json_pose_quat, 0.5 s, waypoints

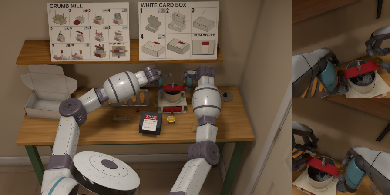R 1065 -84 994, -5 26 -96, 94 34 4, 21, tips 21 29 133, 25 86 135, 9 55 93. L 1013 53 995, 15 -21 -97, -90 -43 -5, 22, tips 27 -28 134, 25 -86 135, 9 -55 93. Base. Camera -399 -335 2303, 68 23 -69, 33 -95 1
{"right": {"position": [1.065, -0.084, 0.994], "rotation": [0.097, -0.565, -0.814, -0.092], "gripper": 0.021, "thumb": [0.021, 0.029, 0.133], "index": [0.025, 0.086, 0.135], "middle": [0.009, 0.055, 0.093]}, "left": {"position": [1.013, 0.053, 0.995], "rotation": [0.050, 0.837, -0.532, 0.122], "gripper": 0.022, "thumb": [0.027, -0.028, 0.134], "index": [0.025, -0.086, 0.135], "middle": [0.009, -0.055, 0.093]}, "base": [0.000, 0.000, 0.000]}

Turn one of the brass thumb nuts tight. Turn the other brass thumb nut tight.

{"right": {"position": [1.038, -0.083, 0.992], "rotation": [0.096, -0.566, -0.814, -0.091], "gripper": 0.020, "thumb": [0.024, 0.030, 0.134], "index": [0.025, 0.086, 0.136], "middle": [0.009, 0.054, 0.093]}, "left": {"position": [0.987, 0.052, 0.994], "rotation": [0.052, 0.837, -0.531, 0.123], "gripper": 0.020, "thumb": [0.024, -0.029, 0.133], "index": [0.025, -0.087, 0.135], "middle": [0.009, -0.054, 0.092]}, "base": [0.000, 0.001, 0.003]}
